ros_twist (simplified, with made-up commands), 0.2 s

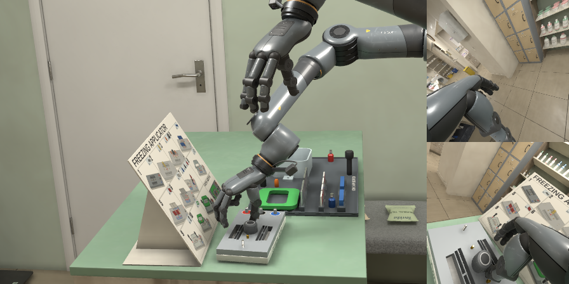R 675 -35 64, 14 4 -99, 96 25 14, 55, tips 14 7 124, 26 79 125, 6 79 125, -13 40 66. L 601 337 463, 0 0 -100, -71 -70 0, 96, tips 17 13 122, 29 -106 123, 6 -107 125, -18 -107 121. Camera 681 1517 748, 2 -96 -29, -100 0 -7

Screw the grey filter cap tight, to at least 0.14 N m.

right_twist: {linear: {x: -0.030, y: 0.004, z: -0.001}, angular: {x: 0.00, y: 0.00, z: 0.00}}
right_gripper: {position: 0.052}
right_thumb: {thumb_x: 0.007, thumb_y: 0.015, thumb_z: -0.001}
right_index: {index_x: 0.000, index_y: 0.000, index_z: 0.000}
right_middle: {middle_x: 0.000, middle_y: 0.000, middle_z: 0.000}
right_ring: {ring_x: 0.000, ring_y: 0.000, ring_z: 0.000}
left_twist: {linear: {x: 0.000, y: 0.000, z: 0.000}, angular: {x: 0.00, y: 0.00, z: 0.00}}
left_gripper: {position: 0.096}
left_thumb: {thumb_x: 0.000, thumb_y: 0.000, thumb_z: 0.000}
left_index: {index_x: 0.000, index_y: 0.000, index_z: 0.000}
left_middle: {middle_x: 0.000, middle_y: 0.000, middle_z: 0.000}
left_ring: {ring_x: 0.000, ring_y: 0.000, ring_z: 0.000}
